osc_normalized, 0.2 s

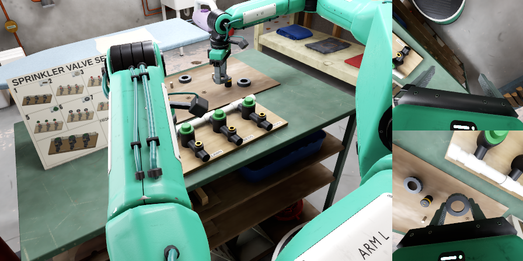R 580 -337 108, 1 0 -100, 1 100 0, 55. L 500 285 240, 0 0 -100, 0 100 0, 110. Base. Camera 255 620 629, 34 -72 -61, -93 -37 -8

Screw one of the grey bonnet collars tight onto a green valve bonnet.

[-0.228, 0.172, 0.079, 0.004, -0.011, 0.357, 0.15, 0.000, 0.000, 0.000, 0.000, 0.000, 0.000, -1.00, 0.000, 0.000, 0.000]
